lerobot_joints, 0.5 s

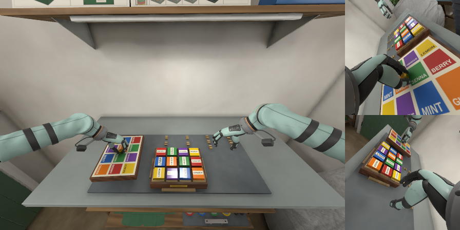R joints 66 70 -49 102 125 -73 -9, 505 -193 151, 0 1 -100, 33 94 1, 51, tips 13 8 105, 20 71 106, 6 71 105. L joints 66 80 -65 97 136 -62 -35, 501 275 90, 0 -1 -100, -32 95 0, 10, tips 13 -26 105, 20 -49 106, 5 -49 106. Torso joints 235. Base. Camera 159 6 538, 83 5 -56, 6 -100 -1
{"right_j1.pos": 66.5, "right_j2.pos": 70.2, "right_j3.pos": -49.5, "right_j4.pos": 102.2, "right_j5.pos": 124.8, "right_j6.pos": -73.2, "right_j7.pos": -8.6, "right_grip.pos": 63, "right_thumb_x.pos": 12.8, "right_thumb_y.pos": 7.8, "right_thumb_z.pos": 104.6, "right_index_x.pos": 20.3, "right_index_y.pos": 71.1, "right_index_z.pos": 105.7, "right_middle_x.pos": 5.6, "right_middle_y.pos": 70.7, "right_middle_z.pos": 104.8, "left_j1.pos": 66.5, "left_j2.pos": 79.5, "left_j3.pos": -65.1, "left_j4.pos": 96.6, "left_j5.pos": 136.0, "left_j6.pos": -61.8, "left_j7.pos": -35.1, "left_grip.pos": 12, "left_thumb_x.pos": 12.7, "left_thumb_y.pos": -26.4, "left_thumb_z.pos": 104.6, "left_index_x.pos": 19.5, "left_index_y.pos": -49.0, "left_index_z.pos": 105.9, "left_middle_x.pos": 4.6, "left_middle_y.pos": -49.1, "left_middle_z.pos": 105.6, "t1.pos": 235.0, "forward.pos": 0.0, "left.pos": 0.0, "turn_left.pos": 0.0}

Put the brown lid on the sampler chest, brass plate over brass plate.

{"right_j1.pos": 61.7, "right_j2.pos": 78.0, "right_j3.pos": -47.2, "right_j4.pos": 98.9, "right_j5.pos": 126.4, "right_j6.pos": -70.7, "right_j7.pos": -10.8, "right_grip.pos": 62, "right_thumb_x.pos": 13.0, "right_thumb_y.pos": 8.1, "right_thumb_z.pos": 104.6, "right_index_x.pos": 20.3, "right_index_y.pos": 70.1, "right_index_z.pos": 105.7, "right_middle_x.pos": 5.7, "right_middle_y.pos": 70.7, "right_middle_z.pos": 104.8, "left_j1.pos": 69.7, "left_j2.pos": 81.1, "left_j3.pos": -64.7, "left_j4.pos": 97.2, "left_j5.pos": 138.6, "left_j6.pos": -65.2, "left_j7.pos": -32.3, "left_grip.pos": 0, "left_thumb_x.pos": 14.4, "left_thumb_y.pos": -44.9, "left_thumb_z.pos": 97.7, "left_index_x.pos": 17.8, "left_index_y.pos": -39.0, "left_index_z.pos": 102.3, "left_middle_x.pos": 4.4, "left_middle_y.pos": -39.5, "left_middle_z.pos": 101.2, "t1.pos": 235.2, "forward.pos": -0.2, "left.pos": 0.0, "turn_left.pos": 0.0}
